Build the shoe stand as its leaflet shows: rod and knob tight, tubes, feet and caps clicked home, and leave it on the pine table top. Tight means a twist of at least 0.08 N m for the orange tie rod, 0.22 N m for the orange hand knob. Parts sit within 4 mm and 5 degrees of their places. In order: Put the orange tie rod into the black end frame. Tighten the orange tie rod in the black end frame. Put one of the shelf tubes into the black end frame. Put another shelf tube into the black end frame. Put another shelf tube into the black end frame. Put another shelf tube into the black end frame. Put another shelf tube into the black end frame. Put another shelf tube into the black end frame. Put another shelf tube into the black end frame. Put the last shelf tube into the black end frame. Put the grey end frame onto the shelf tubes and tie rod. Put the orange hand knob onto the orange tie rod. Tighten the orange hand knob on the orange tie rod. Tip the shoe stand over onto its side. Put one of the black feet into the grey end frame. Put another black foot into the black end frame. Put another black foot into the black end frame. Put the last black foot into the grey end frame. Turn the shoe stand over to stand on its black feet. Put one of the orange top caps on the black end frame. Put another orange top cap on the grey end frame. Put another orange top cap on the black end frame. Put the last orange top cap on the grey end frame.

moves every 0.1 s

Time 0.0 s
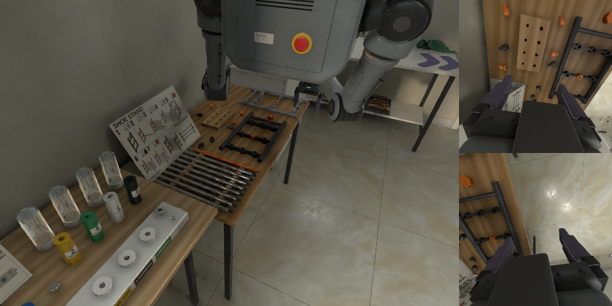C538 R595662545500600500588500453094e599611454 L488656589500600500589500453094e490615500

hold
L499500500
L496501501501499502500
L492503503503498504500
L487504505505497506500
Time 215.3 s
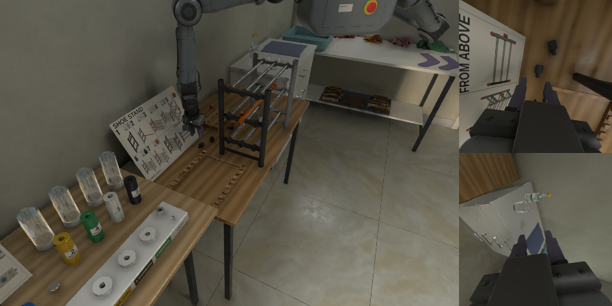C538 R645598679434550556460413530040e733581581 L464695533507598521590503456036e465550517

L513523516493499499500
L507515509496499499500
L502507503
L500502500
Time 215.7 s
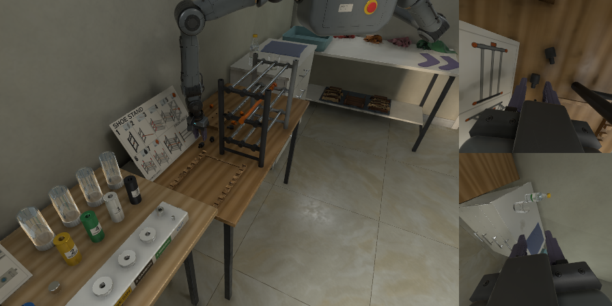C538 R645598679434550556460413530040e733581581 L467700537508598516590500457036e467556516

hold
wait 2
L501510501500505500500
L502520502500509500500
L503523503500506500500
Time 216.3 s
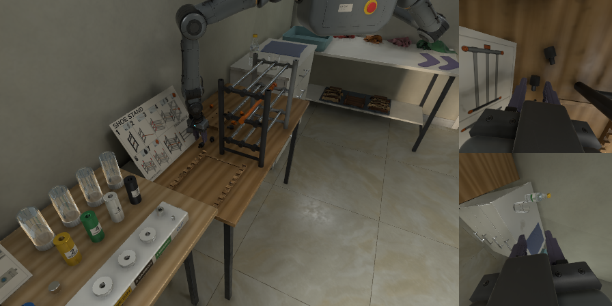C538 R645599679434550556460413530040e733581581 L467705537509598515587500451036e469561516

L502521503
L501515502
L501510501499500501464
L499505501
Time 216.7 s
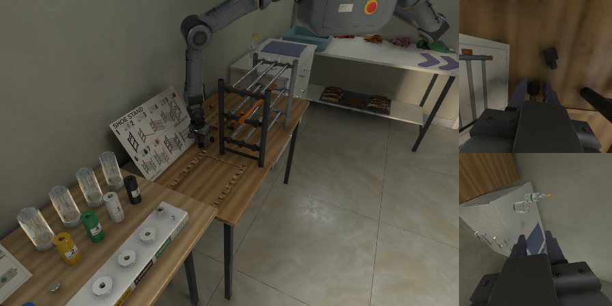C538 R645598679434550556460413530040e733581581 L468712538509599515586500449036e472569515

L499502501500500500500
L500501500
hold
hold
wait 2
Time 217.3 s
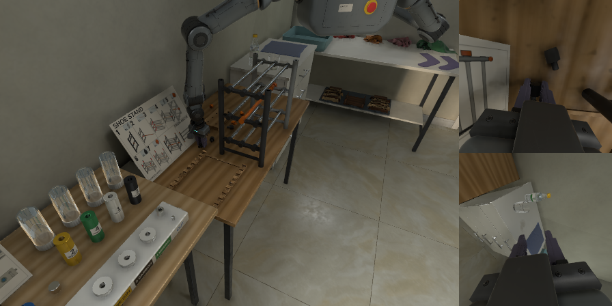C538 R645599679434550556460413530040e733581581 L468712538509599515586500449023e472569515

L500488499
L500475498
L499470500500501499500
L503470504501502497500
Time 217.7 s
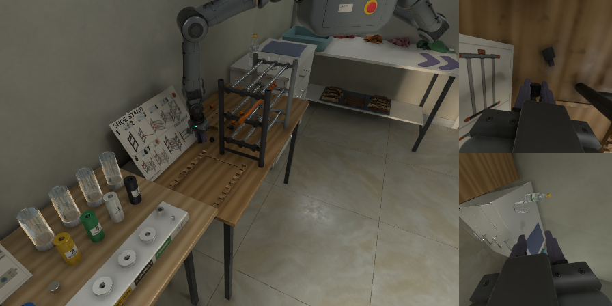C538 R645599679434550556460413530040e733581581 L468704538509599515586500449023e468560516

L513468514502506491500
L522465524503510486500
L527464531504511483500
L530464533505512481500
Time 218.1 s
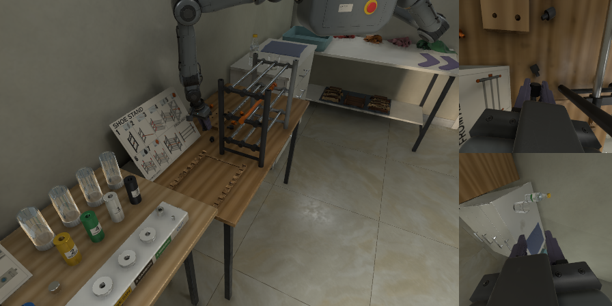C538 R645598679434550556460413530040e733581581 L476689547528594516578487438023e464548521

L532463533506513480500
L531463533506513480500
L530462532507512480500
L530461531508511480500
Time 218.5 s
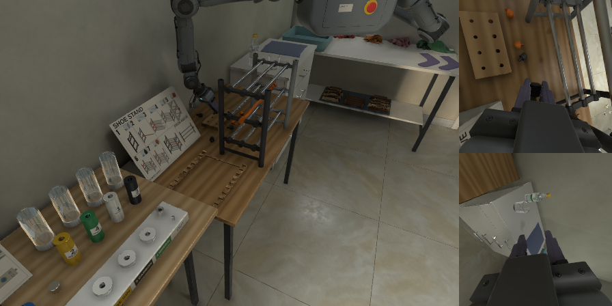C538 R645598679434550556460413530040e733581581 L490672561558580516558473423023e462543524

L529459529509511480500
L529457527510511480500
L528456526510510480500
L527455525510509480500
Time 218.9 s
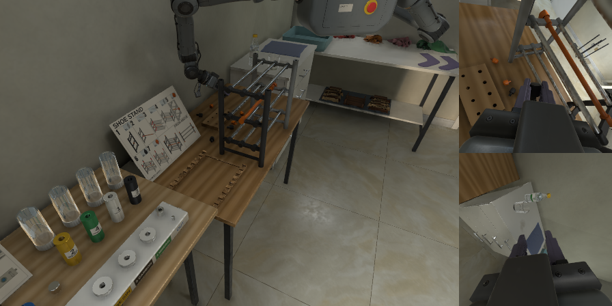C538 R645598679434550556460413530040e733581581 L503653573581557514536471411023e462543526

L528455525510508480500
L528454525511507480500
L529454525511506480500
L529455526511505480500
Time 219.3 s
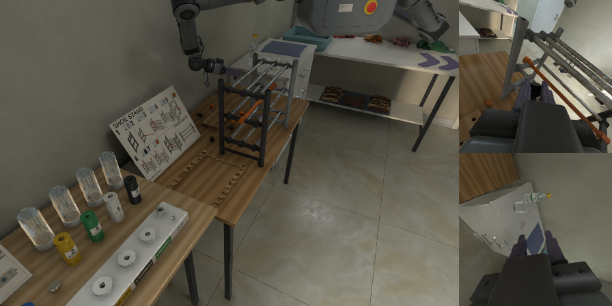C538 R645598679434550556460413530040e733581581 L514635583594531511519477405023e462547527

L530456527511505480500
L530456527511504480500
L529458528511503481500
L528463527510502482500
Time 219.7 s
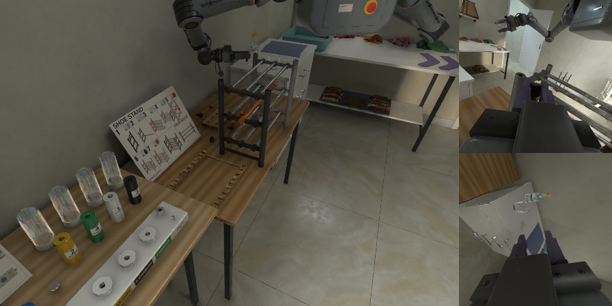C538 R645599679434550556460413530040e733581581 L529613596600496507506491401023e464557531

L524474523508501485500
L518485517506501488500
L510496510504500492500
L504504505502500497500
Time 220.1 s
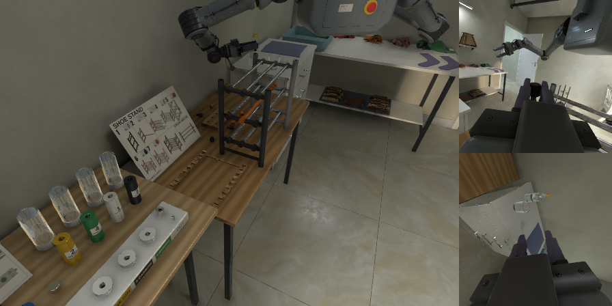C538 R645598679434550556460413530040e733581581 L537605604597477504504500400023e468567535

L501505501
L500502501500500500500
hold
L500500500
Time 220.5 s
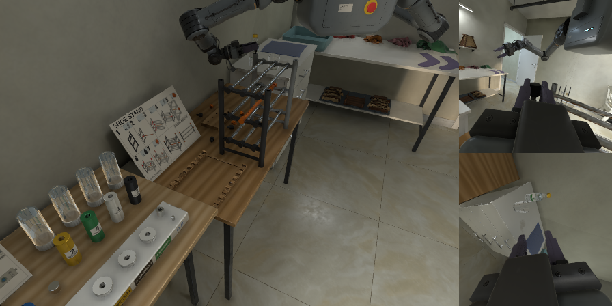C538 R645598679434550556460413530040e733581581 L538606604597477504504500400023e468567537

hold
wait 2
L500504500
L500508500501500500500
L500511501
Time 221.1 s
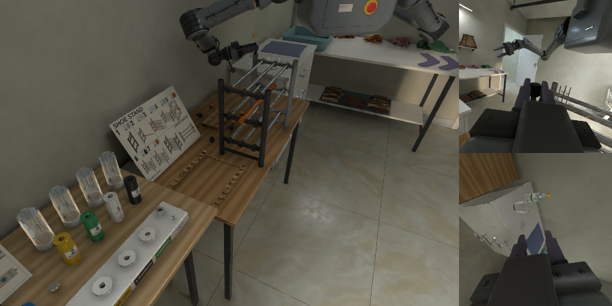C538 R645599679434550556460413530040e733581581 L538608604597477503504501400023e468568538

L500513500
L501515499499499502500
L501515499498499503500
L501513499
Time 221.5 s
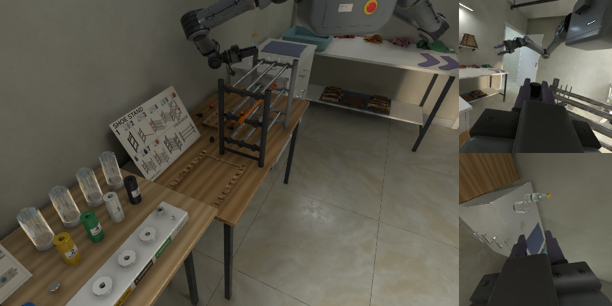C538 R645598679434550556460413530040e733581581 L538612605597476504504501400023e469569540

hold
hold
hold
L501506499499500502500
L500501499500500501515
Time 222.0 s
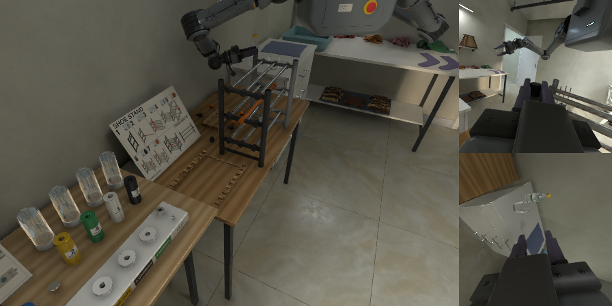C538 R645599679434550556460413530040e733581581 L538612605597475504504500400022e469570540

L500500500500500500500
hold
L500499500
hold
